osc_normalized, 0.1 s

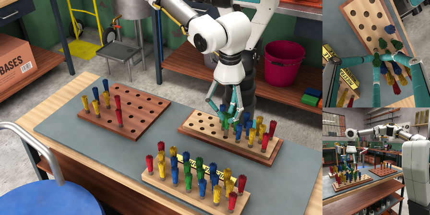R 540 107 973, -1 2 -100, -44 90 3, 13, tips 0 -11 198, 12 7 199, -12 7 199. Base. Camera 1303 336 1659, -66 -40 -63, -47 88 -6

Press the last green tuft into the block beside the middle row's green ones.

[0.002, 0.001, -0.023, 0.000, 0.000, 0.000, 0.86, 0.000, 0.000, 0.000, 0.000, 0.000, 0.000, 0.000, 0.000, 0.000, 0.000, 0.000, 0.000]
